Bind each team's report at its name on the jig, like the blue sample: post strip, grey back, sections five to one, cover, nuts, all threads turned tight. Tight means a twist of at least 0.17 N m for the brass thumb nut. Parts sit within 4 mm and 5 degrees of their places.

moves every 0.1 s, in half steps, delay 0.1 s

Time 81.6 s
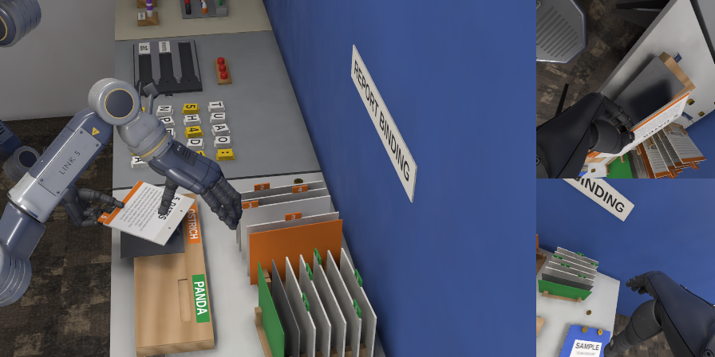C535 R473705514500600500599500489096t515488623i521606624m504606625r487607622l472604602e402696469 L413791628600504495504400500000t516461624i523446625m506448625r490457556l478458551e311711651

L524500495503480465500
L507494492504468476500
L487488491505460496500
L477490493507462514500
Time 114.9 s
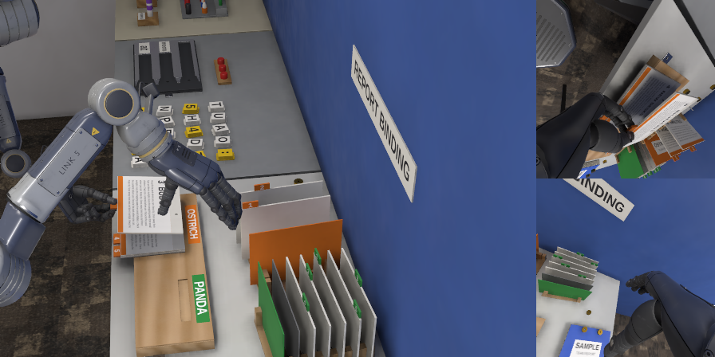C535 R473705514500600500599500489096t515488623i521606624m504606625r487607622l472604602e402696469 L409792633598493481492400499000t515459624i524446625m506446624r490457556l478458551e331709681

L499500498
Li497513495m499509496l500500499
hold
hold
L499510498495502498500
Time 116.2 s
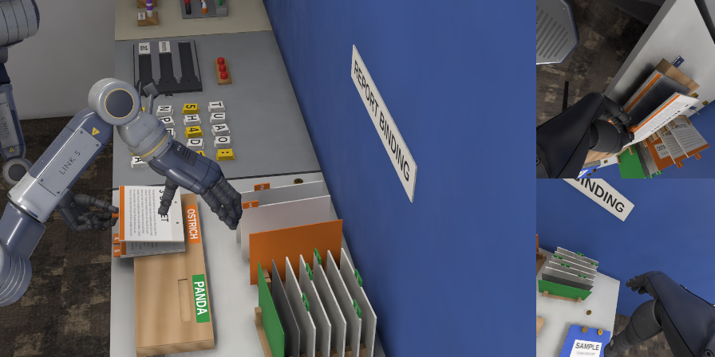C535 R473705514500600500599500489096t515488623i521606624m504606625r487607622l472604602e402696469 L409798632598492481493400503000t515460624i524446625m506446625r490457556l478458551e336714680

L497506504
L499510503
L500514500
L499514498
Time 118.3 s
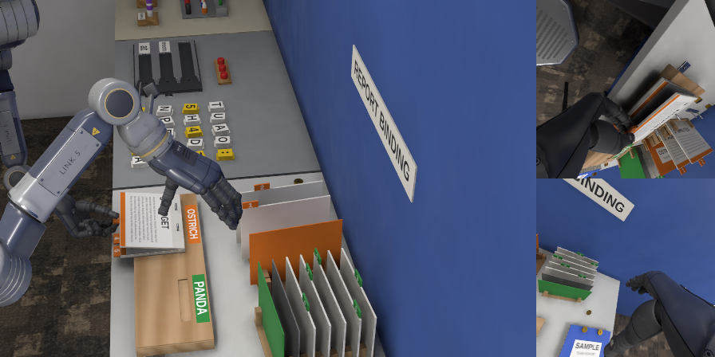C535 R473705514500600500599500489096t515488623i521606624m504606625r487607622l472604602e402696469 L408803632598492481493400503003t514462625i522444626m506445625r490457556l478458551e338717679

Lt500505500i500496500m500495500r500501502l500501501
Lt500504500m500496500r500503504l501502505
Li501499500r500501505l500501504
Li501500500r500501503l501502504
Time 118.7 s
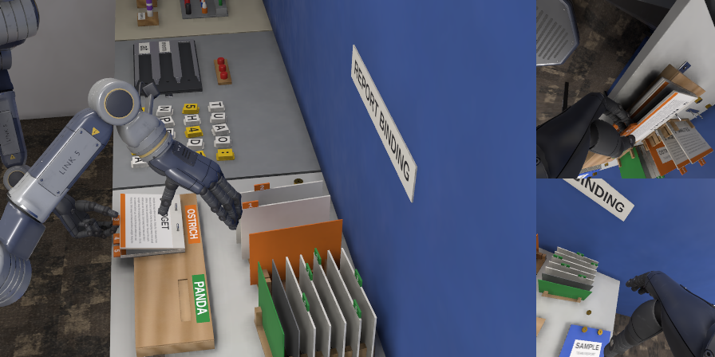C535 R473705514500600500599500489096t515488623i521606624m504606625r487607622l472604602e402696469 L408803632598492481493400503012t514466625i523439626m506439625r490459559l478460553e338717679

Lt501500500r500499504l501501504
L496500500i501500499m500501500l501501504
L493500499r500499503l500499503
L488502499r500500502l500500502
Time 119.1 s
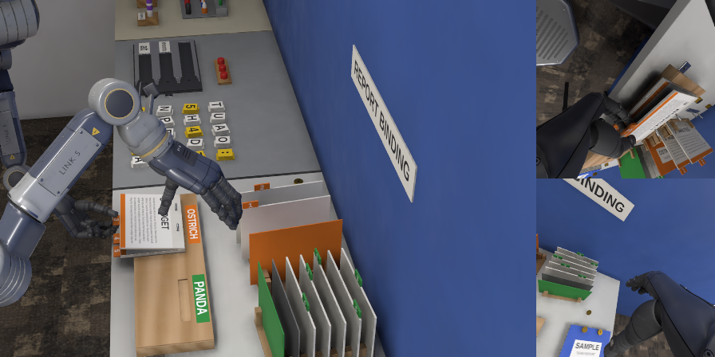C535 R473705514500600500599500489096t515488623i521606624m504606625r487607622l472604602e402696469 L408803632598492481493400503012t515467625i524439625m506439625r490458563l479461558e338717679

L484504499
L477504498r500501501
L469504495r500501501
L464504495i499501500
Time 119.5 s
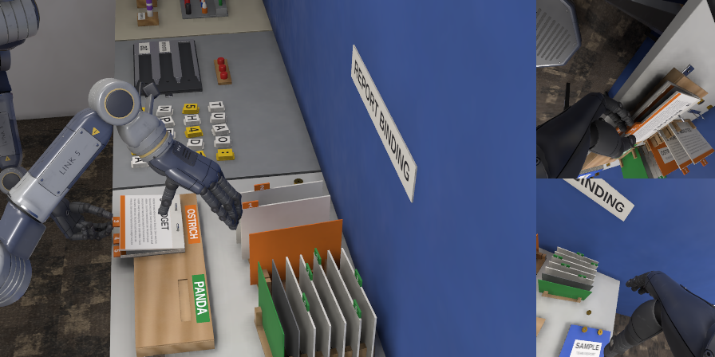C535 R473705514500600500599500489096t515488623i521606624m504606625r487607622l472604602e402696469 L404804632598492481493400503012t515467625i524439625m506440625r490459565l479461559e337717678

L457502494r500501501
L465490492502492504500
L485472492502480508500
L516454492495470513500
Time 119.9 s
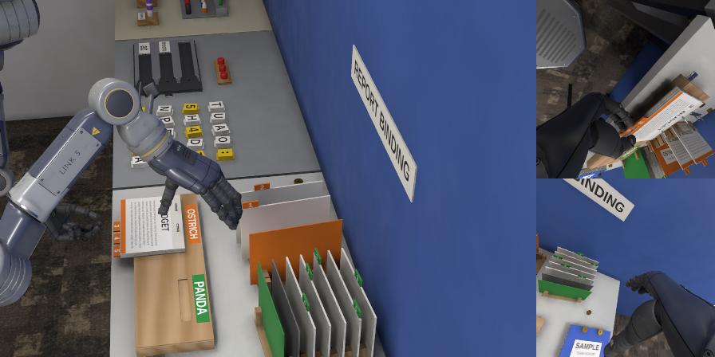C535 R473705514500600500599500489096t515488623i521606624m504606625r487607622l472604602e402696469 L397803631599494485495400502012t515467625i523440625m506440625r490460566l479461559e334716677

L547442492486464518500
L573438494482462518500
L581440494478464515500
L583446497475468512500e486522458
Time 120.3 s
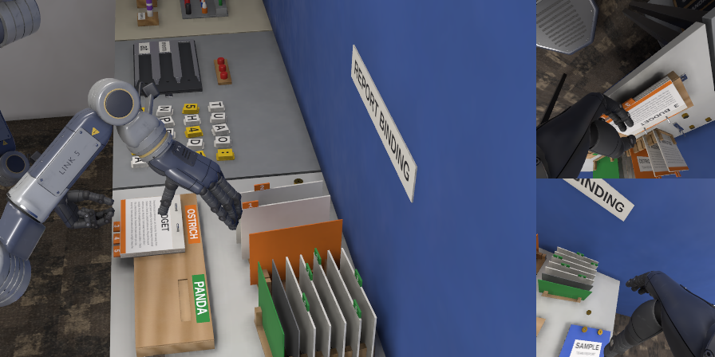C535 R473705514500600500599500489096t515488623i521606624m504606625r487607622l472604602e402696469 L409791630599507512505401513012t515467625i523440625m506440625r490460566l479461559e321711669

L582452500474470510500e521538483
L584456499473472513500
L589456499471470514500
L593458499469468513500
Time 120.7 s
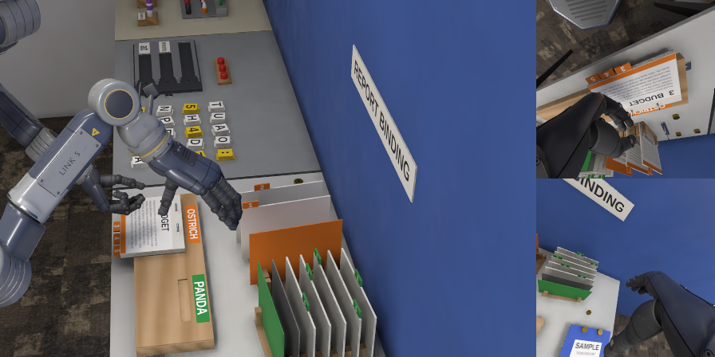C535 R473705513500600500599500489096t515488623i521606624m504606625r487607622l472604602e402696469 L428781631593520532509406534012t515467625i523440625m506440625r490460566l479461559e324719663

L595460498466470512500
L597460497466470512500
L598462499466470512500
L596466500464470513500
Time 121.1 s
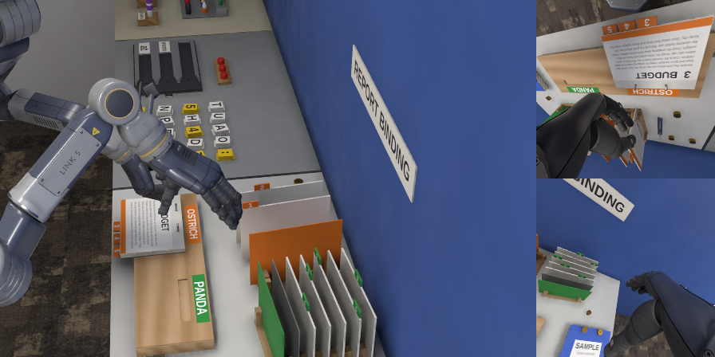C535 R473705514500600500599500489096t515488623i521606624m504606625r487607622l472604602e402696469 L449772631581538545506418557012t515467625i523440625m506440625r490460566l479461559e340735654

L597468502463472511500
L599470503463472511500
L600472505461472512500
L598476506460472513500
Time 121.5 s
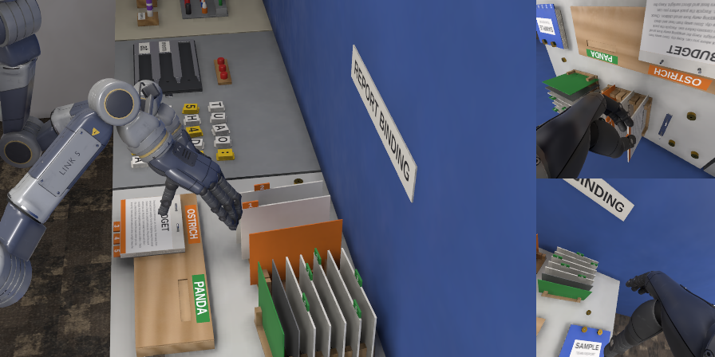C535 R473705513500600500599500489096t515488623i521606624m504606625r487607622l472604602e402696468 L470767632566558548499438578012t515467625i523440625m506440625r490460566l479461559e365746630

L597480508460472513500
L596484509458474514500
L593490508456476515500
L582500509454478516500
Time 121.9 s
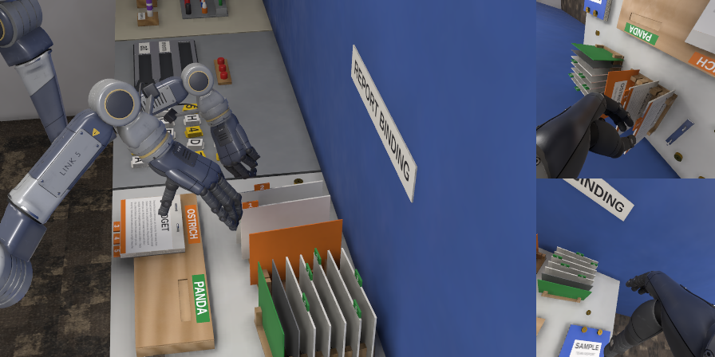C535 R473705513500600500599500489096t515488623i521606624m504606625r487607622l472604602e402696468 L491764632549579537487465593012t515467625i523440625m506440625r490460566l479461559e396740614

L570512511452480515500
L551522509457486512500
L528526507467492509500
L511520504478496506500
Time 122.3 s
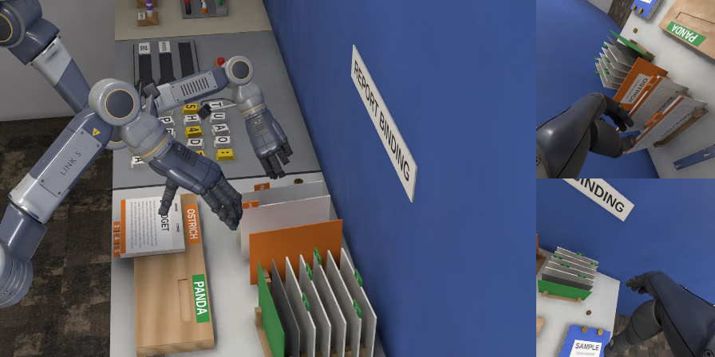C535 R473705514500600500599500489096t515488623i521606624m504606625r487607622l472604602e401696468 L505768633536592514477494597012t515467625i523440625m506440625r490460566l479461559e417728616

hold
hold
hold
hold
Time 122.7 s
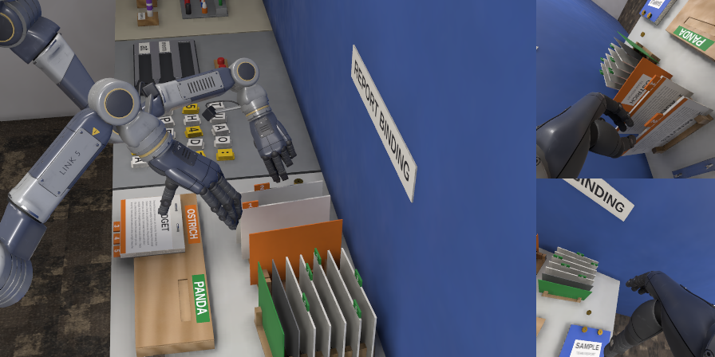C535 R473705514500600500599500489096t515488623i521606624m504606625r487607622l472604602e401696468 L506770633534594508476500597012t515467625i523440625m506440625r490460566l479461559e420726619

L498518501
L499536503
L500540504
L499534503
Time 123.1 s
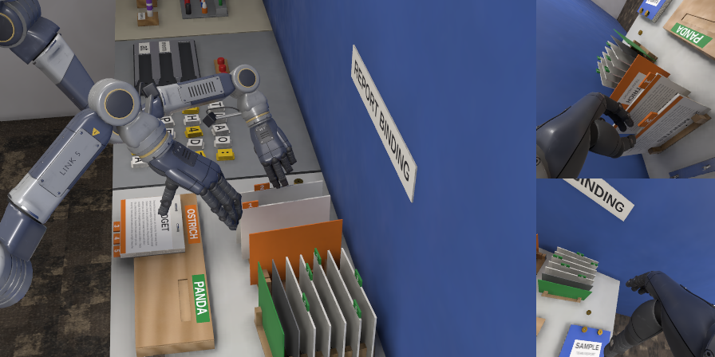C535 R473705514500600500599500489096t515488623i521606624m504606625r487607622l472604602e402696468 L506775633534594508476500597012t515467625i523440625m506440625r490460566l479461559e420727619

L496526502500498500500
L496520502
L498514501
L497508499
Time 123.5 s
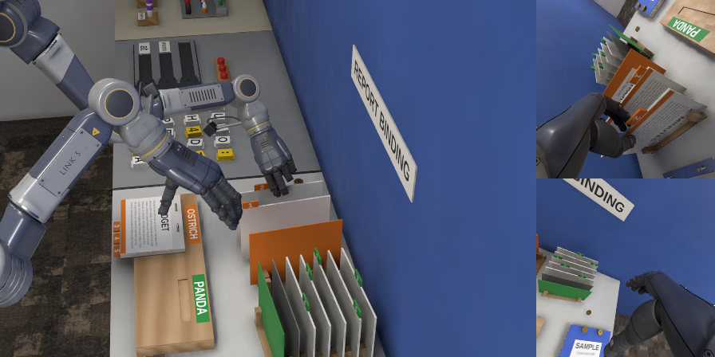C535 R473705514500600500599500489096t515488623i521606624m504606625r487607622l472604602e402696468 L506781634533594509475500597012t515467625i523440625m506440625r490460566l479461559e419728620

hold
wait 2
Lt500494500i500504501m500504501
hold
Lt500494500i500505500m500505500
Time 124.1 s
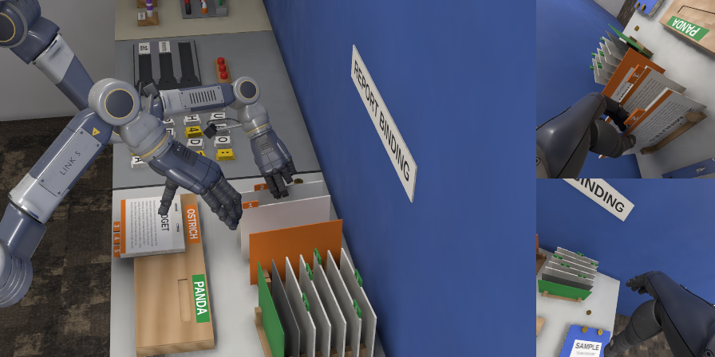C535 R473705514500600500599500489096t515488623i521606624m504606625r487607622l472604602e402696468 L506782634533594509475500597010t515466625i523440625m506440625r490460566l479461559e419728621

Lt500494499i500507499m500506499
Lt500498499m500506499
Lt501490496i499504498m500504498r500500499l500500499
Lt502480492i498507497m500506496r500500497l501500498
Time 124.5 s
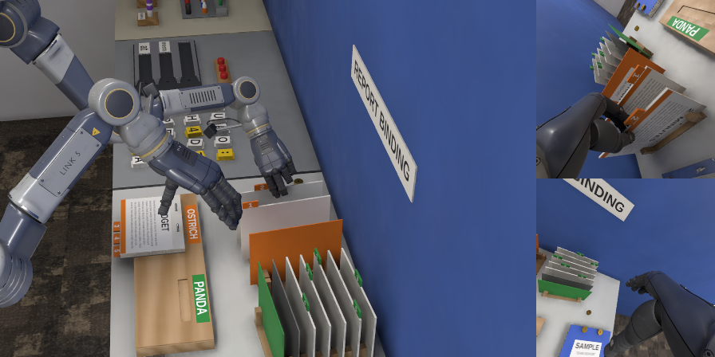C535 R473705514500600500599500489096t515488623i521606624m504606625r487607622l472604602e402696468 L506782634533594509475500597001t515462625i524446626m506446626r490460566l479461559e419728621

L498498501t503472488i497509495m499509494l501499497
L498494501t503475489i498511495r500500497
L498488501m499511494r500500497l501499497
L498480501t503477490r500500497e508492494
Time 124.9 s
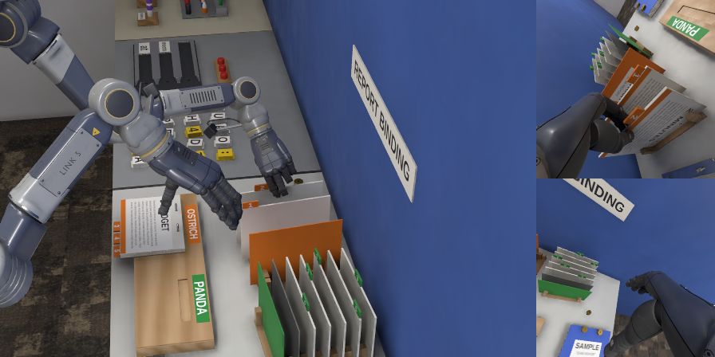C535 R473705514500600500599500489096t515488623i521606624m504606625r487607622l472604602e402696468 L506782634533594509475500597000t515459624i523445625m506445625r490460563l479461557e419728621

L496470500r500500497l500500498
L497458499r500500497l500500498
L498446501
L498434501r500499497l500499498
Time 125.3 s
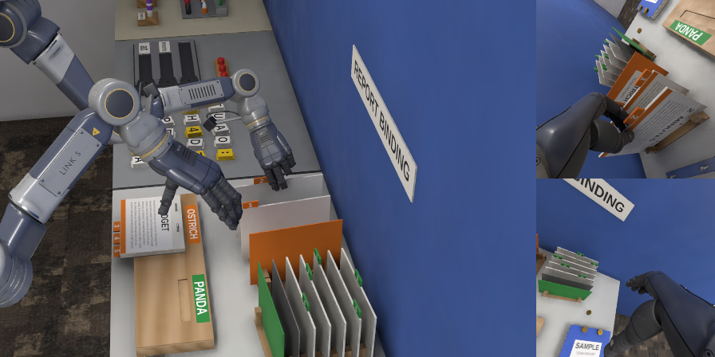C535 R473705514500600500599500489096t515488623i521606624m504606625r487607622l472604602e402696468 L506776634534594509475500597000t516459624i524446625m506445625r490460560l479460554e420727619

L496426500
L496416500
L498408501r499499499l500499499e525472492
L493422499511502495500
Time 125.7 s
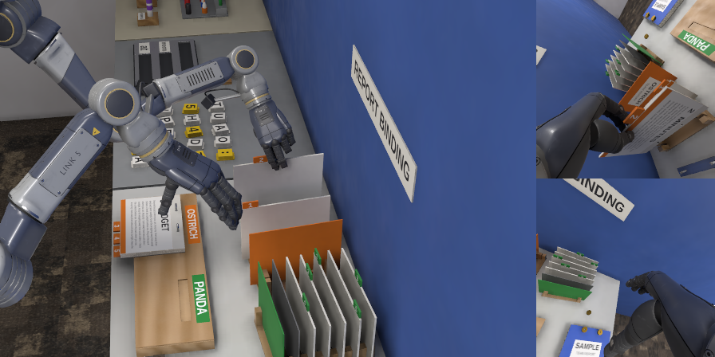C535 R473705514500600500599500489096t515488623i521606624m504606625r487607622l472604602e402696468 L506760634534594509475500597000t516459624i524446625m506445625r490459557l479459552e422725618

L487452495528504484500
L471482492542506477500r500498499
L455500491549510474500
L441512489550514475500
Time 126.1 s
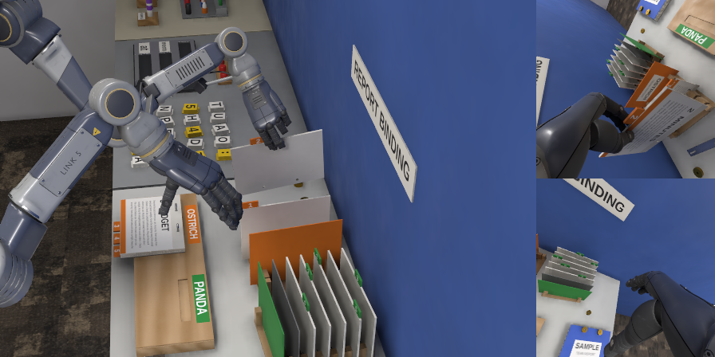C535 R473705514500600500599500489096t515488623i521606624m504606625r487607622l472604602e401696468 L504748633543587525477484596000t516459624i524446625m506445625r490458556l478458551e418727613

L429524490552516479500
L420532492551518482500
L413538496548520485500
L408542498546522489500
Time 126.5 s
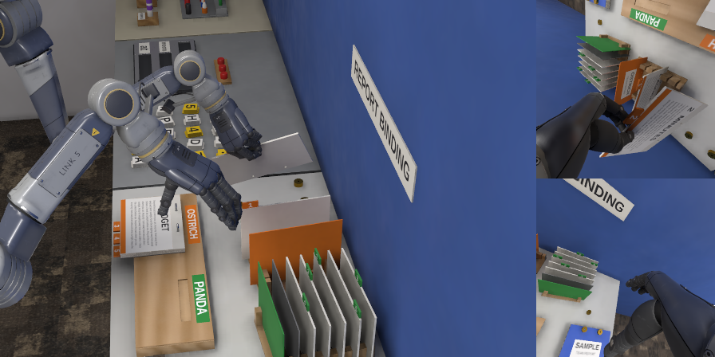C535 R473705513500600500599500489096t515488623i521606624m504606625r487607622l472604602e401696468 L490752632561563548483452586000t516459624i524446625m506445625r490457556l478458551e393741615

L405544497544522490500
L402544499543524492500
L398544501539526494500
L399544503538526495500e394464612
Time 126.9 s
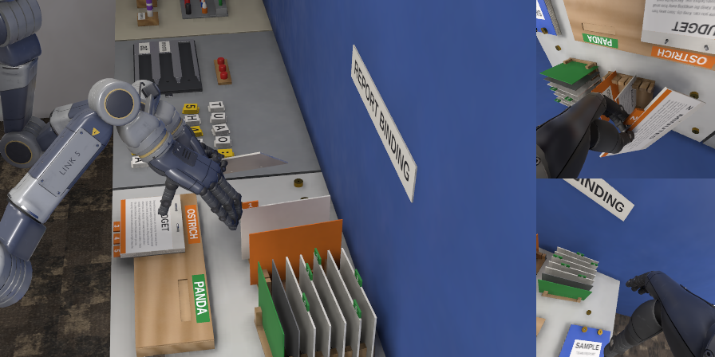C535 R473705513500600500599500489096t515488623i521606624m504606625r487607622l472604602e402696468 L470761631574540554491426567000t516459624i524446625m506445625r490457556l478458551e363746632

L397544503538526497500
L398542505537528498500
L397542508534530497500
L397542508532534498500
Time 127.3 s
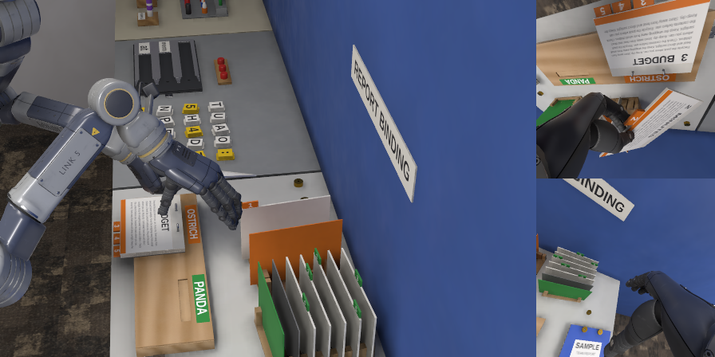C535 R473705514500600500599500489096t515488623i521606624m504606625r487607622l472604602e402696469 L448769631586523546500410544000t516459624i524446625m506446625r490457556l478458551e341735656

L400542509532536498500
L403540511530540499500
L409538513528544498500
L422540513523548498500
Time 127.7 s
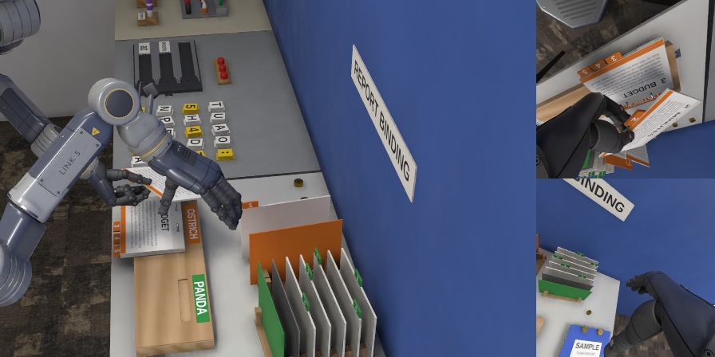C535 R473705514500600500599500489096t515488623i521606624m504606625r487607622l472604602e402696469 L427778632596513525508403521000t516459624i524446625m506446625r490457556l478458551e329718671

L440540514519550498500
L460536513513546498500
L483528511506538499500
L496518506504524498500
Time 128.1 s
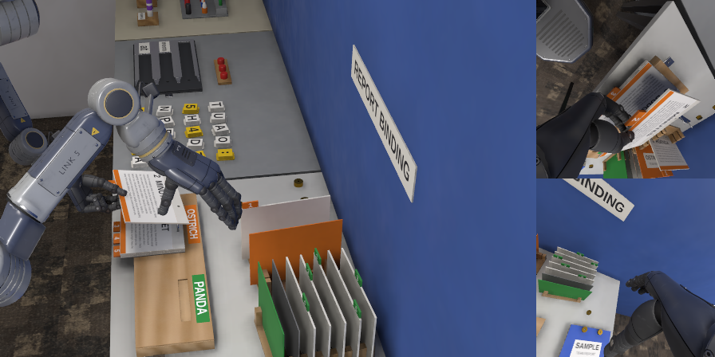C535 R473705514500600500599500489096t515488623i521606624m504606625r487607622l472604602e402696469 L414787633599510491511401504000t516459624i524446625m506446625r490457556l478458551e327706680

L500506504502510499500t503476489i496512495m499509495
hold
hold
hold
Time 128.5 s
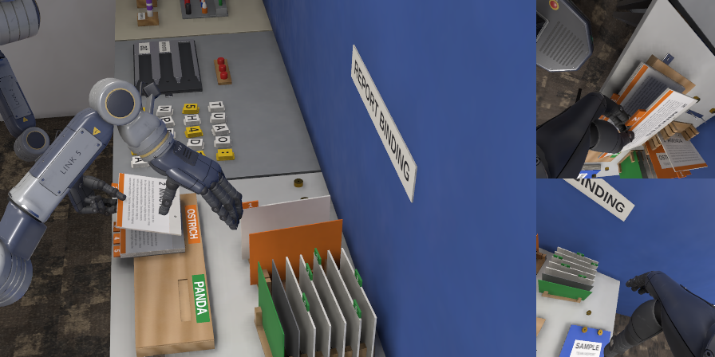C535 R473705514500600500599500489096t515488623i521606624m504606625r487607622l472604602e402696469 L413789634597511480511401501000t516459624i523445625m506446624r490457556l478458551e330704683

hold
hold
L500498500
hold
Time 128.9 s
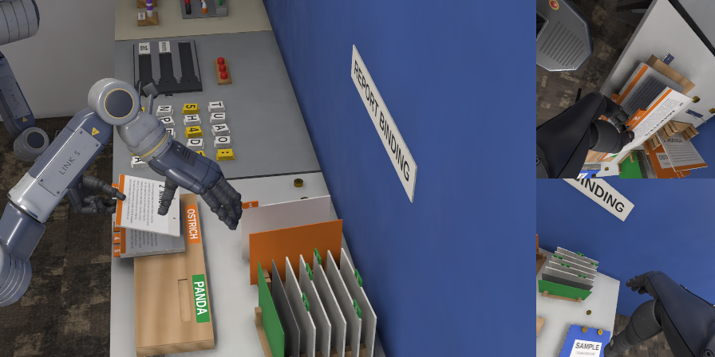C535 R473705514500600500599500489096t515488623i521606624m504606625r487607622l472604602e402696469 L413789634597511480511401501000t516459624i522445625m506446624r490457556l478458551e330704683

L499498498
hold
L497498499499500498500
L498502501501498497500
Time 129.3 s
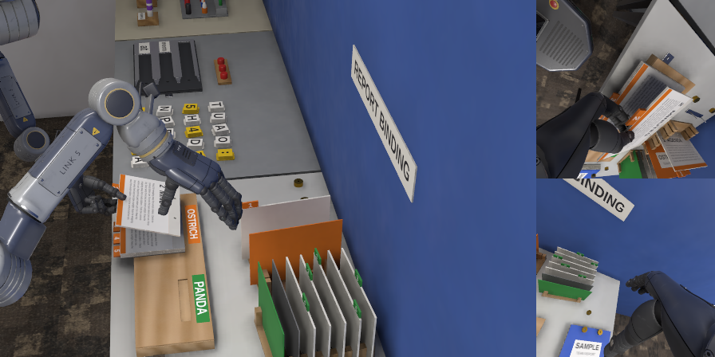C535 R473705514500600500599500489096t515488623i521606624m504606625r487607622l472604602e402696469 L414789634597511480511401501000t516459624i522445625m506446624r490457556l478458551e330704683

L500514500505494496500m500508497
L503522496506492495500
L501518497505494496500
L497512499
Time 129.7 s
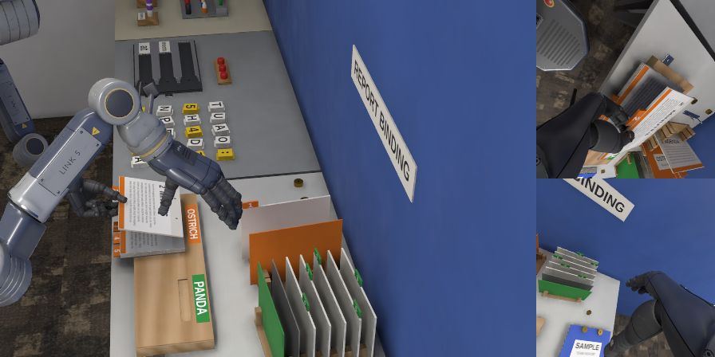C535 R473705514500600500599500489096t515488623i521606624m504606625r487607622l472604602e402696469 L414792633598508484508400499000t516459624i522445625m507446625r490457556l478458551e329708680

L497508499
L498508501
L498508501
L497506499t502476489
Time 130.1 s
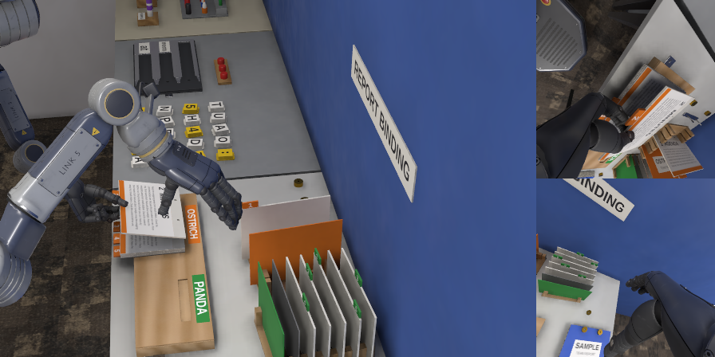C535 R473705514500600500599500489096t515488623i521606624m504606625r487607622l472604602e402696469 L414794633599508485508400498000t516459624i522445625m507446625r490457556l478458551e330710679

L497504499
L497504504
L497506504
L497506499
